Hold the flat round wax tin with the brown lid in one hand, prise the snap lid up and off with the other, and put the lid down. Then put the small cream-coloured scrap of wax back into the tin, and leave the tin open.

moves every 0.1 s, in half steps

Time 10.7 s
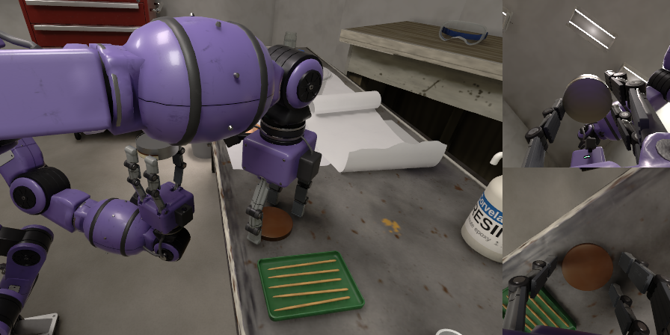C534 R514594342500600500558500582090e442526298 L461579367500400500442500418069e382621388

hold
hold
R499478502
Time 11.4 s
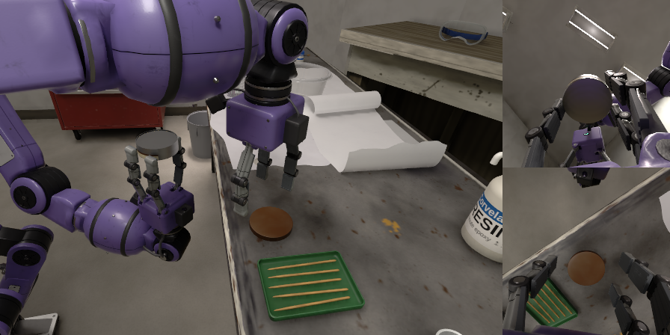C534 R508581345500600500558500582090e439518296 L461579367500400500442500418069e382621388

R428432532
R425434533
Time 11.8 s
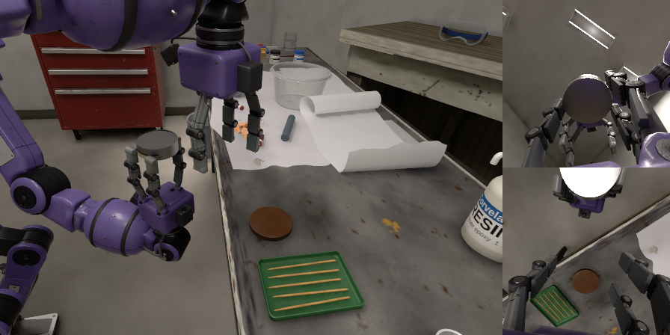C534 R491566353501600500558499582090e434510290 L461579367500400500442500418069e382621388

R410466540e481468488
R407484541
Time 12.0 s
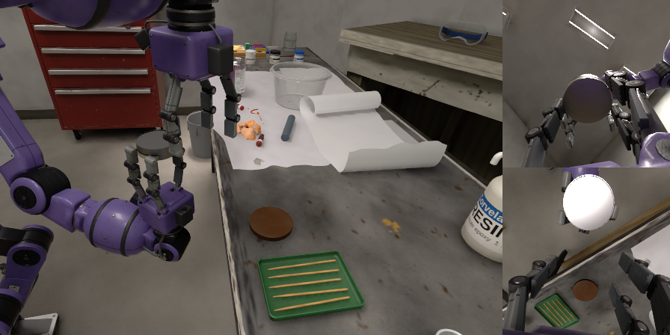C534 R479562358501600500558499582090e432506289 L461579367500400500442500418069e382621388

R406498543
R411510541
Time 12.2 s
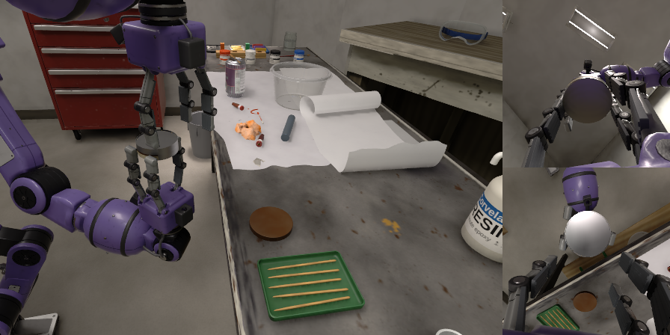C534 R471562362501600500558500582090e431505288 L461579367500400500442500418069e382621388

R423520535
R454530521
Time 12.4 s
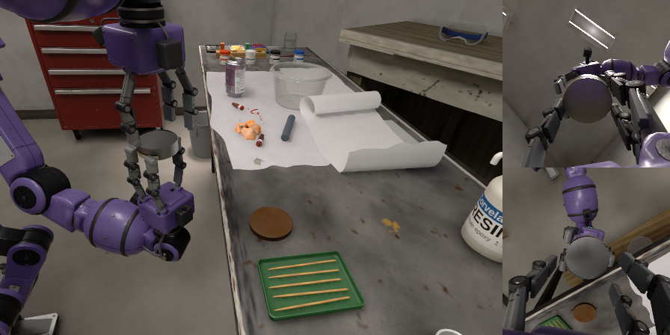C534 R461565366501600500558500582090e431504287 L461578367500400500442500418069e382621388

R485536507e504506501
R500526500
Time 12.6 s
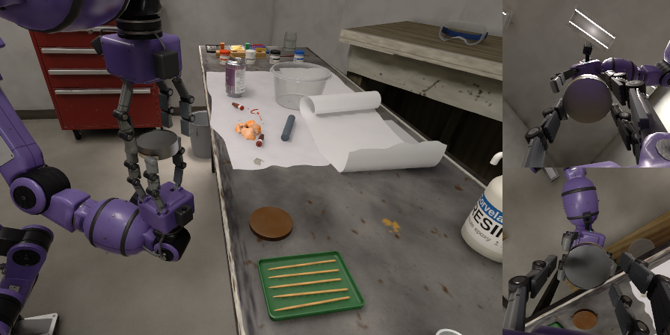C534 R460568367500600500558500582090e431505288 L461578367500400500442500418069e382621388

hold
hold
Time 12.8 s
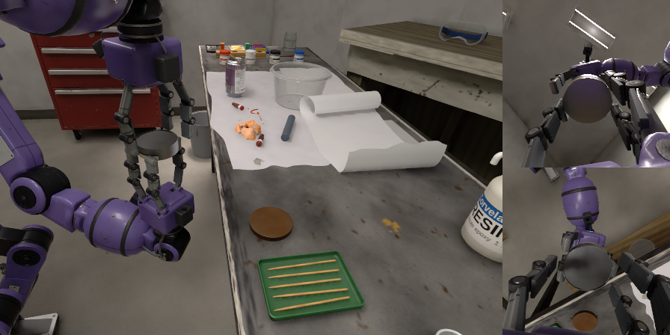C534 R460569366500600500558500582090e431505287 L461579367500400500442500418069e382621388

R500500500500500500468
hold
hold
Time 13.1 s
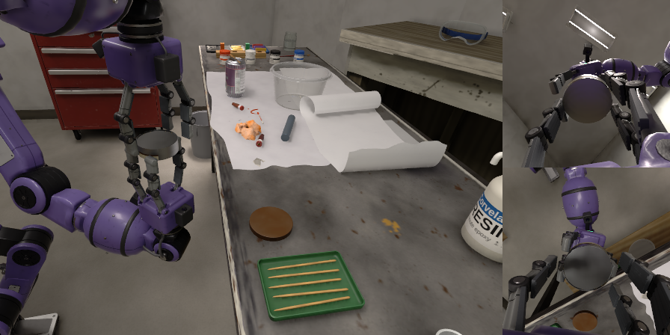C534 R461569366500600500558500582090e431505287 L461579367500400500442500418069e382621388

hold
hold
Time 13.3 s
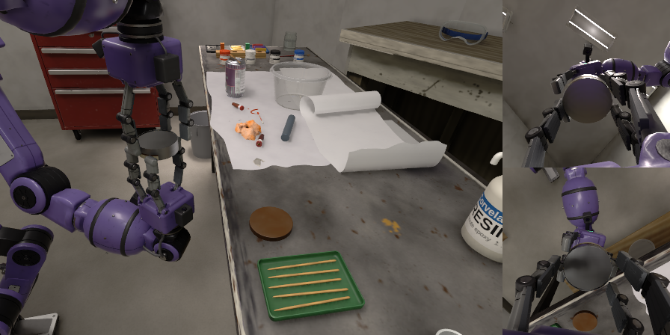C534 R461569366500600500558500582074e431505287 L461578367500400500442500418069e382621388

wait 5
L500500500500500500525
hold
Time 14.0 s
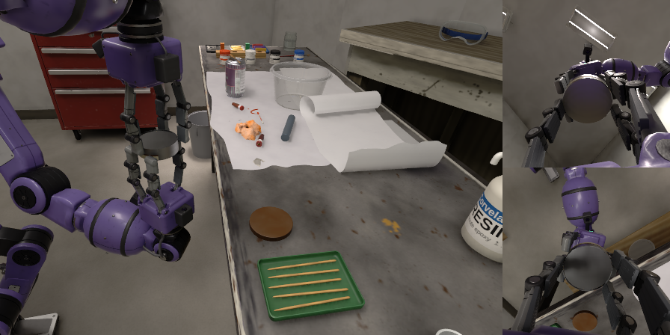C534 R461569366500600500558500582069e431505287 L461579367500400500442500418069e382621388

hold
hold
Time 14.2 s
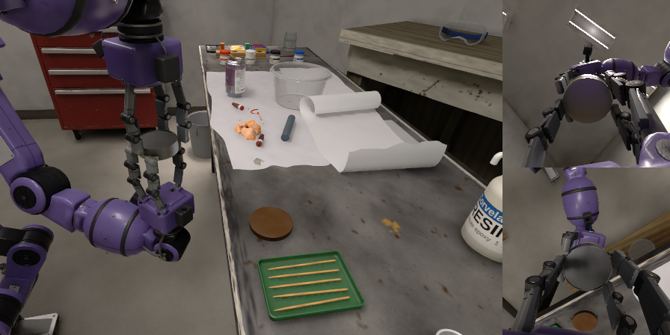C534 R461569366500600500558500582069e431505287 L461579367500400500442500418071e382621388

hold
hold
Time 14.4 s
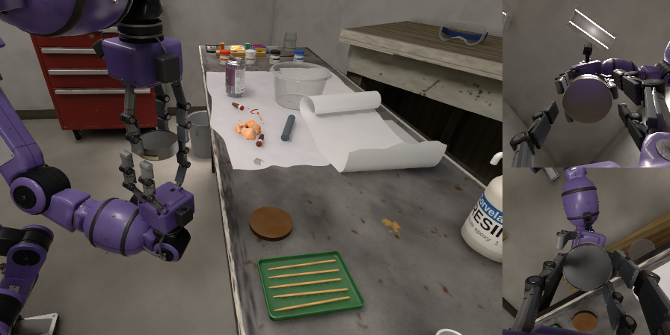C534 R461569366500600500558500582069e431505287 L461579367500400500442500418094e382621388

hold
hold
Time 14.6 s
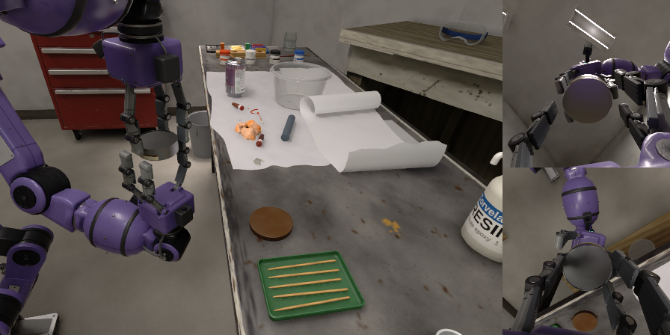C534 R461569366500600500558500582069e431505287 L461579367500400500442500418094e382621388

R502488501
R504470501
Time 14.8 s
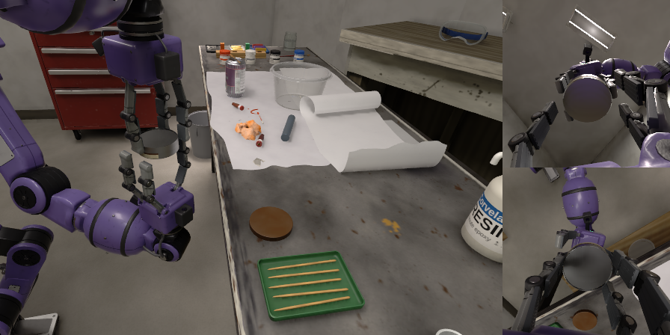C534 R461567367500600500558500582069e431505288 L461579367500400500442500418094e382621388

R525464501
R564476501
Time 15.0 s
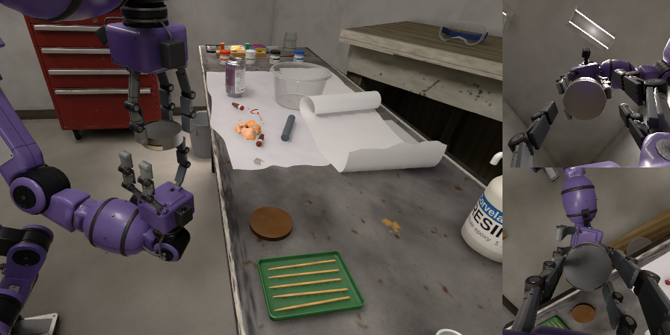C534 R465563367500600500558500582069e431504289 L461578367500400500442500418094e382621388

R592492501
R601502500e522510543
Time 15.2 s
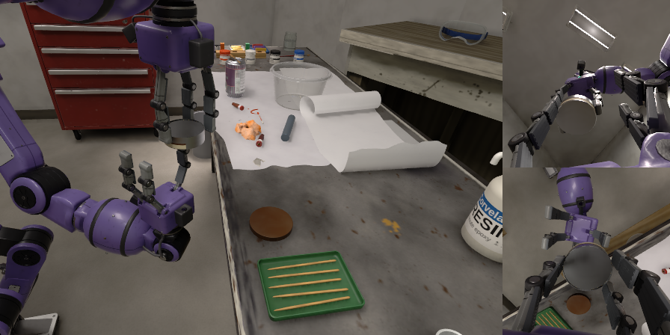C534 R473563367499600500558501582069e434506293 L461579367500400500442500418094e382621388

R601510500e523512547
R596524500e524520548
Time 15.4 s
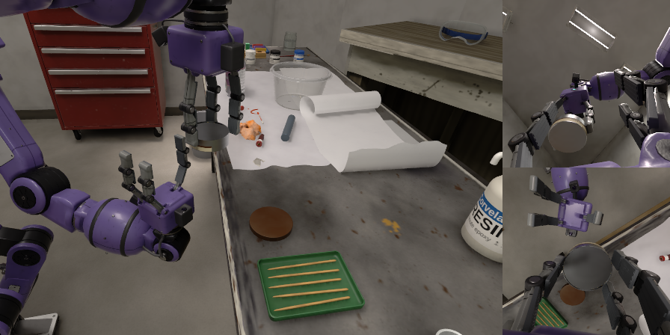C534 R487564367499600500558501582069e436507298 L461578367500400501442500418094e381621388

R594540502e526528551
R590550500
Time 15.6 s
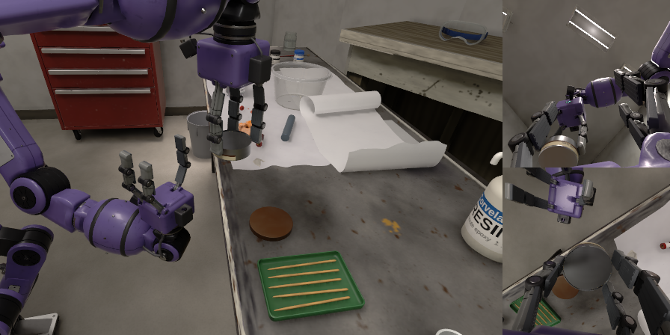C534 R495568367499600500558501582069e439510304 L461579367500400501442500418094e381621388

R585558501
R585558501
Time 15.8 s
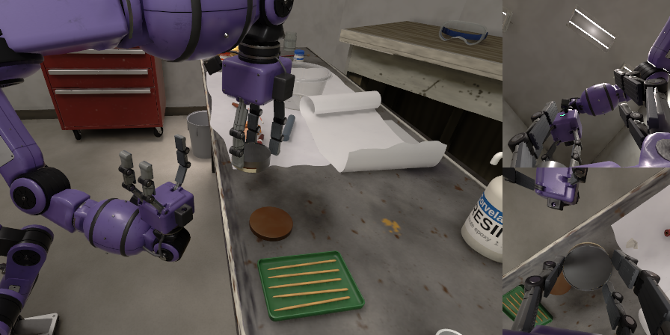C534 R506576367498600500558501582069e442515310 L461578367500400500442500418094e381621388

R575562501
R558564501
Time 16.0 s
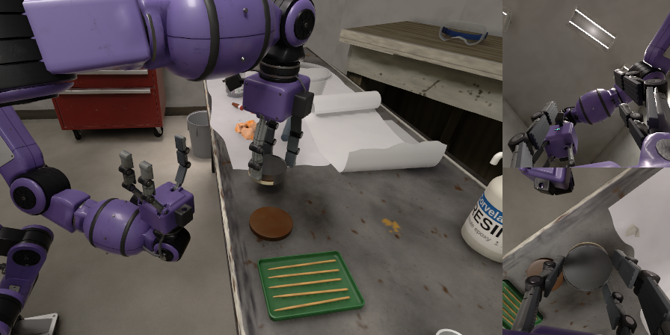C534 R514583367499600500558501582069e445521318 L461579367500400501442500418094e381621388

R539558500
R517544500
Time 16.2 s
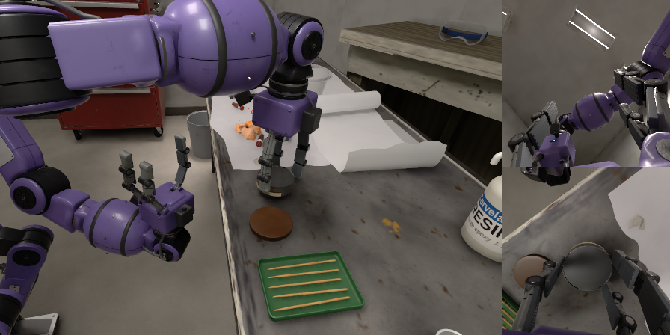C534 R517589367499600500558500582069e446526322 L461579367500400500442500418094e381621388

R504526501499500497517
R498510499
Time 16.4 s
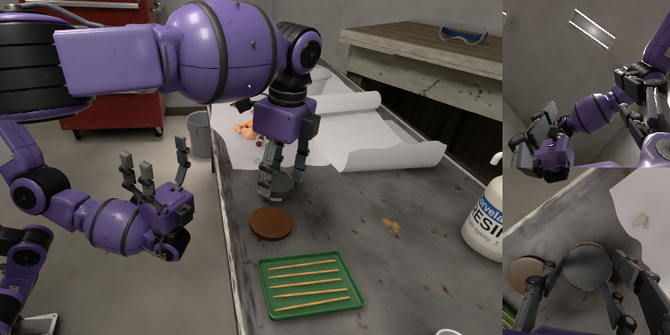C534 R517591367500600500558501582069e446527322 L461579367500400500442500418094e381621388

hold
hold
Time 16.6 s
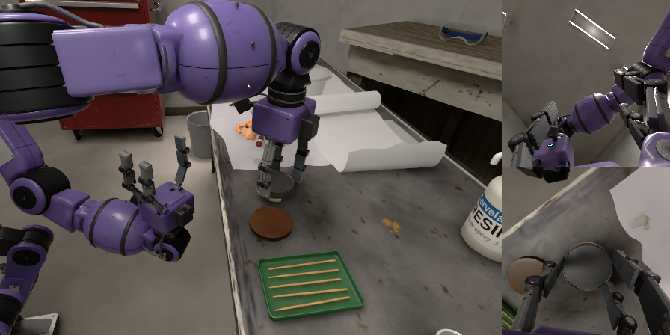C534 R517591367500600500558500582074e446527322 L461579367500400500442500418094e381621388

hold
hold
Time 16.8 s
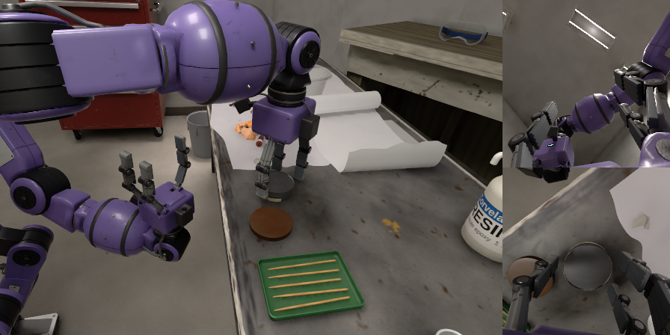C534 R517591367500600500558500582086e446527322 L461579367500400500442500418094e381621388

hold
hold
R501478503
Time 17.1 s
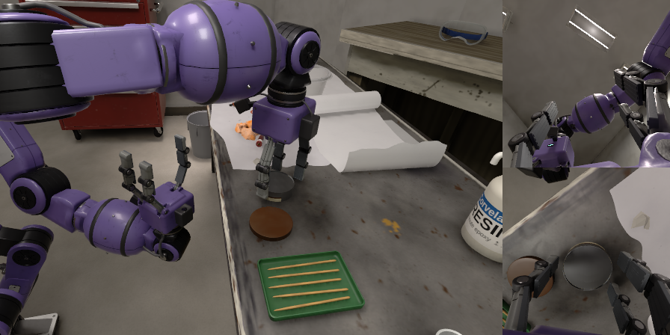C534 R517590367500600499558500582086e446527322 L461579367500400500442500418094e381621388

R501458509500494500460
R493462534500464500460
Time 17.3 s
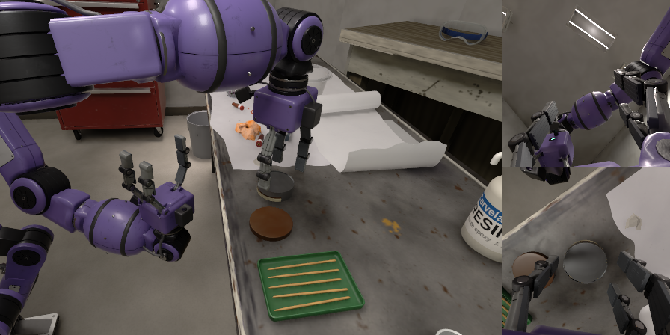C534 R517585369500600500553500585086e446525323 L461578367500400500442500418094e381621388

R490482558500432500460
R488494575500416500500
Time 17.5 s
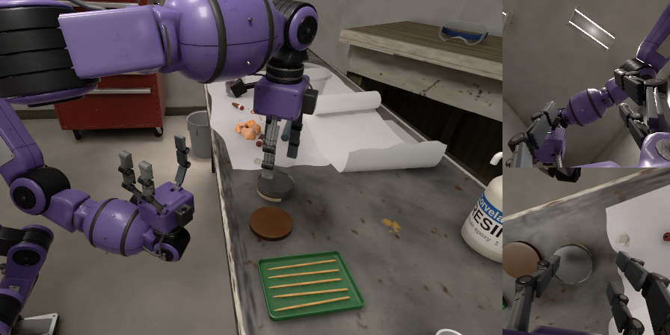C534 R516584376500600500525500597076e446525328 L461579367500400500442500418094e381621388

R489500579500414500460
R489502579500414500460
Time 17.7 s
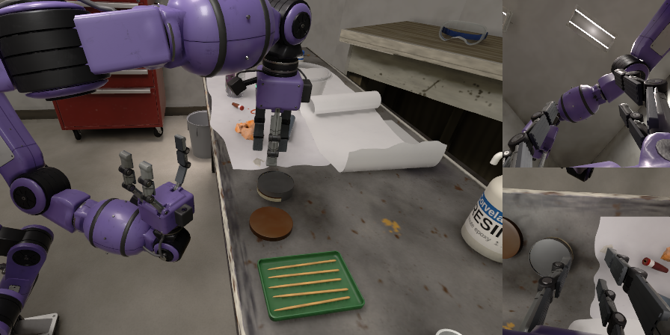C534 R515584385500600500492500600046e445526336 L461579367500400500442500418094e382621388

R489504573500418500477
R491518550500442500500
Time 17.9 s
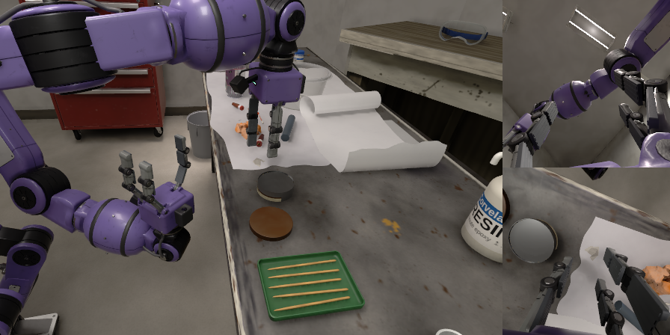C534 R513584393499600500464500593041e444528344 L461579367500400501442500418094e382621388

R496528526501472498500
R501520509501490498500 L501500498
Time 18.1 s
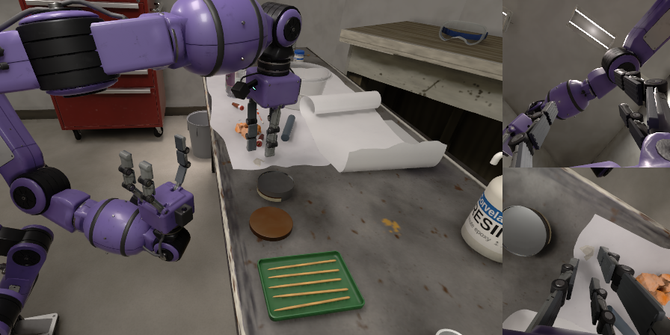C534 R513588395500600500457500590026e444530347 L461579367500400500442500418094e381621388

R499506502
hold
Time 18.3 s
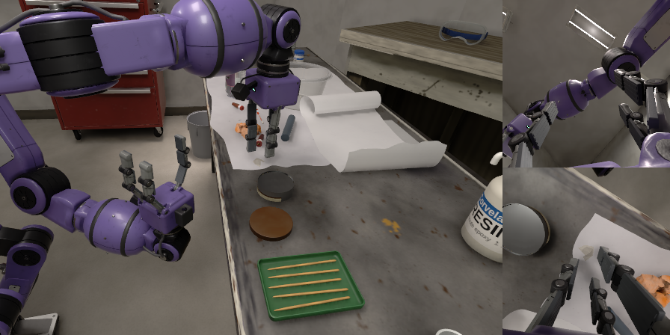C534 R513588395500600500456500590026e444530347 L461578367500400500442500418094e382621388

hold
hold
hold
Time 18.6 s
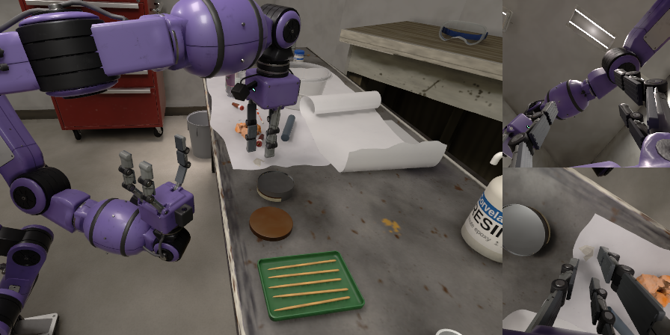C534 R513588395500600500457500590026e444530346 L461578367500400500442500418094e382621388

R500516500
R502530501
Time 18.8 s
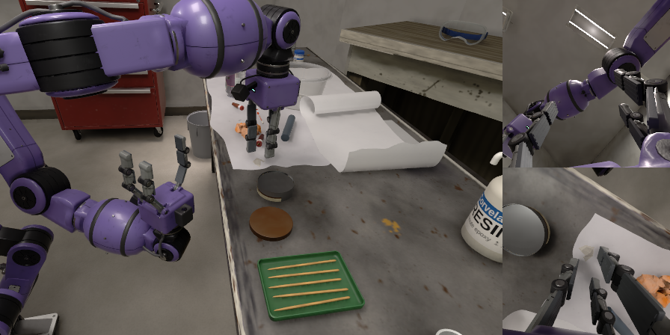C534 R513589395500600500457500590026e444530346 L461578367500400500442500418094e382621388

R502534501
R500528500
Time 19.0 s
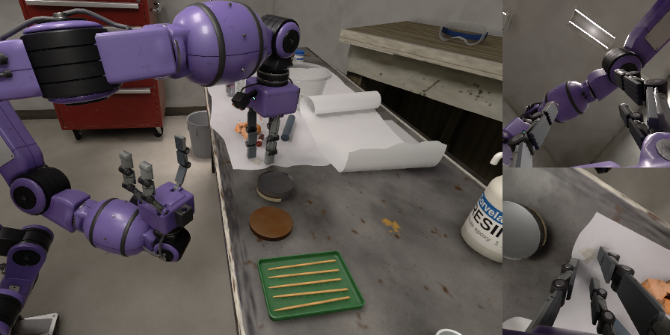C534 R514593395500600500457500590026e444532346 L461579367500400500442500418094e382621388

R500518500
hold
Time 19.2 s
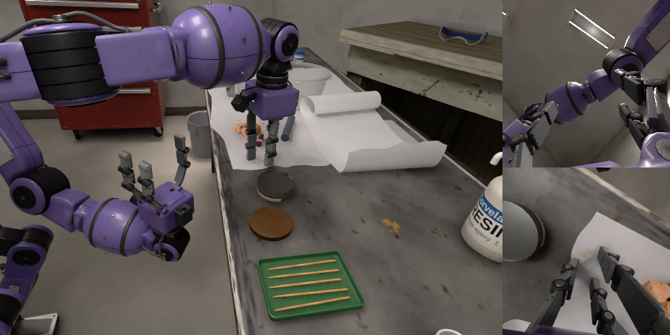C534 R513593395500600500457500590026e445533346 L461578367500400500442500418094e382621388

R500514500499500502490
R500514500500500500490
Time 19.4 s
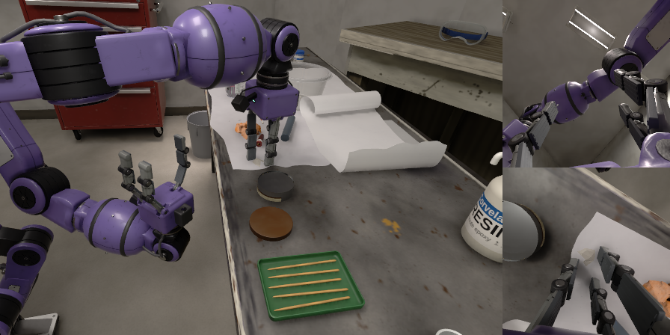C534 R513594395500600500457500590026e444533346 L461578367500400500442500418094e382621388

R500514500500500500490
hold
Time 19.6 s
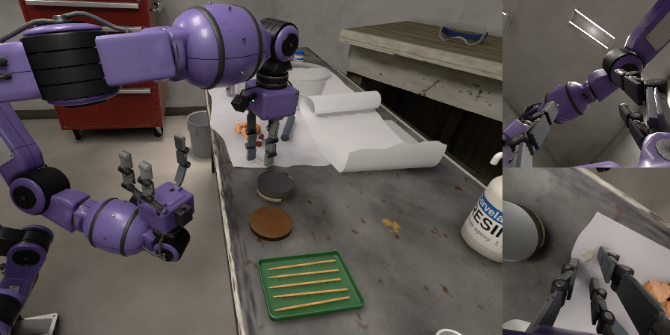C534 R513594395500600500457500590022e445533346 L461578367500400500442500418094e382621388

R500512500500500500490
hold
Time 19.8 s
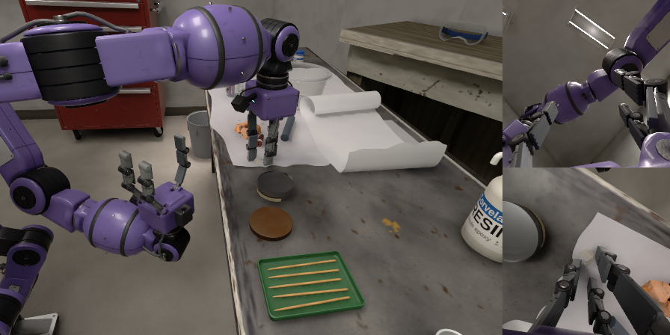C534 R513594395500600500457500590018e445533346 L461578367500400500442500418094e382621388

hold
hold
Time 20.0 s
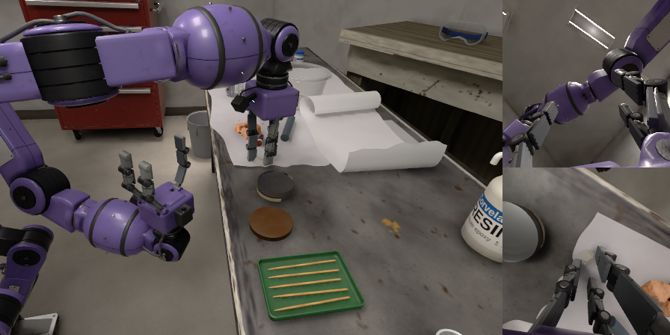C534 R513594395500600500457500590017e445533346 L461578367500400500442500418094e382621388

hold
hold
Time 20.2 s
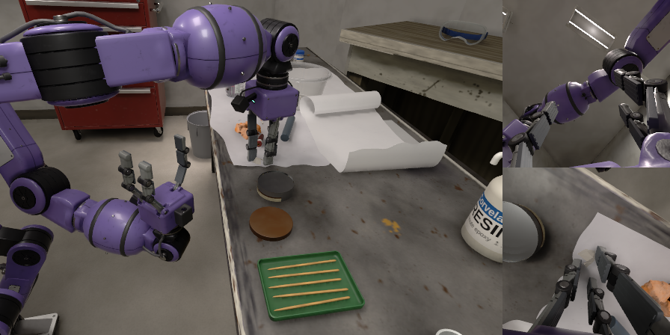C534 R513594395500600500457500590017e445533346 L461578367500400500442500418094e382621388

R500492500
R501470496
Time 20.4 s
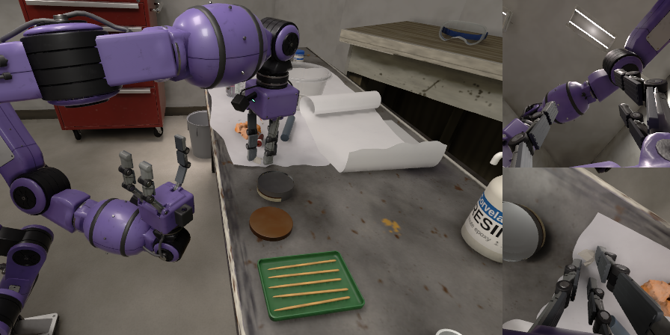C534 R514592395500600500457500590017e445533346 L461579367500400500442500418094e382621388

R507448475500508500500
R514444447500516500500
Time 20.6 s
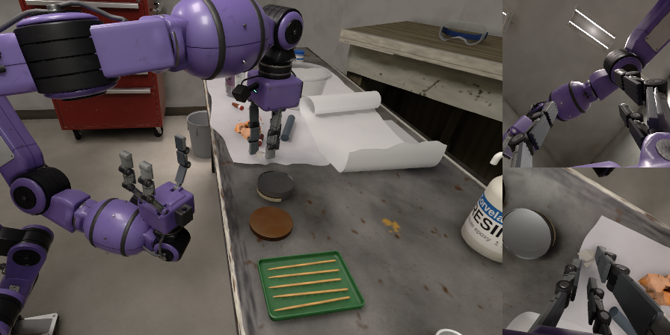C534 R515586391501600500461500592017e445530344 L461578367500400500442500418094e382621388

R523466423500522500500e506474457
R525490411499526502500
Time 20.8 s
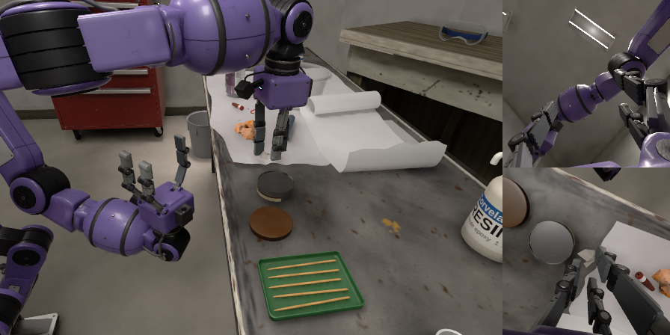C534 R517583382500600500469500595017e445527339 L461578367500400500442500418094e382621388

R527502414499526502500
R522510425500522500500
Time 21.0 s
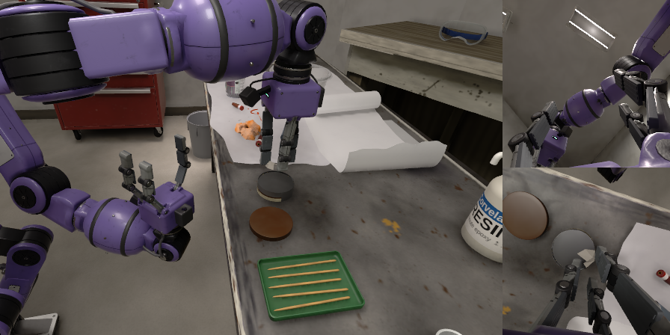C534 R519583374500600500477500597017e446527334 L461578367500400500442500418094e382621388

R512520457
R503526486 L500500500
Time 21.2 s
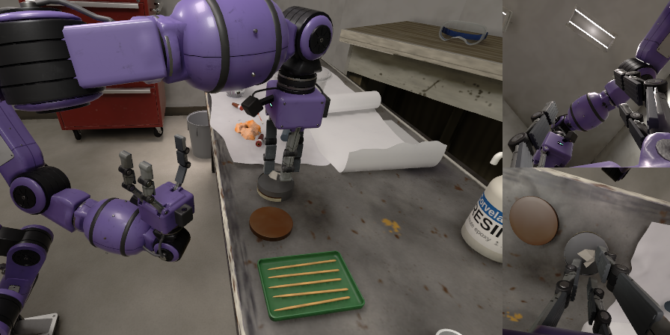C534 R521585369500600501482499598017e446527330 L461578367500400500442500418094e382621388

R499518502498500499500
R499506502
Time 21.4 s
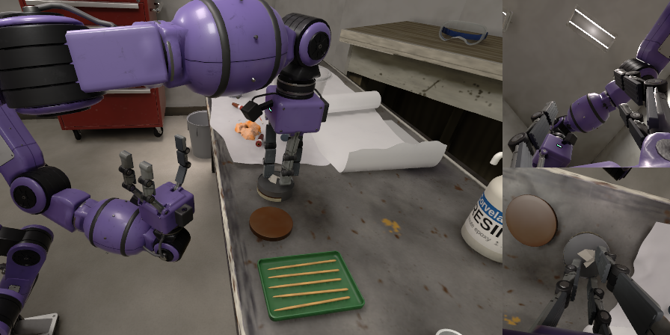C534 R521588369500600500482500598017e446528329 L461579367500400500442500418094e382621388

hold
R500500500
R500500500500500500517
hold
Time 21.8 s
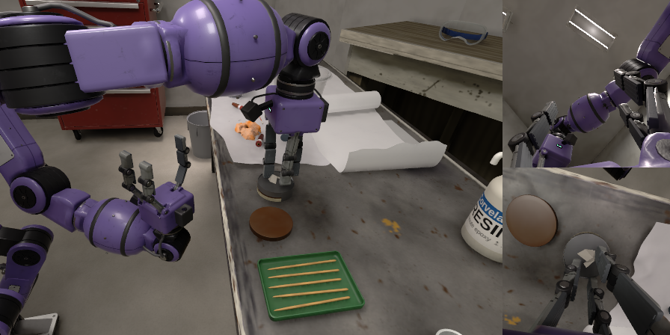C534 R521588369500600500482500598017e446528329 L461578367500400500442500418094e382621388

R500500500
hold
